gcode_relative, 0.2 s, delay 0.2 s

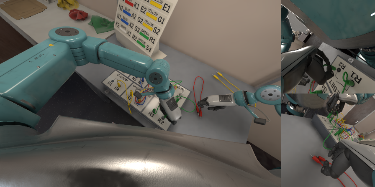R 327 -312 866, 0 0 -100, 16 99 0, 9, tips 18 30 106, 17 65 108, 7 43 74. L 237 -94 930, 3 -6 -100, 70 71 -2, 0, tips 18 -36 106, 20 -54 109, 6 -45 63. Base. Camera 125 9 1354, 44 6 -90, 14 -99 0

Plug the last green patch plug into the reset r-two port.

T1 G91 G1 X0.1 Y0.3 Z-0.4 A0.0 B0.0 C0.0 S9.0
T2 G91 G1 X0.0 Y0.0 Z0.0 A0.0 B0.0 C0.0 S0.4
